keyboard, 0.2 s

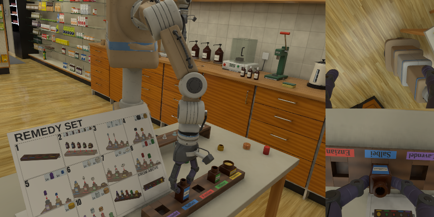R 91 475 673, 0 100 -1, -73 0 -69, 26, tips 0 -21 146, 0 21 146. L 124 129 1720, 0 100 0, 23 0 -97, 126, tips 0 75 146, 0 -74 147. Base. Camera 547, 2 33 94, 100 -6 0

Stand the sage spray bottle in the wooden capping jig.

R> f7 x15
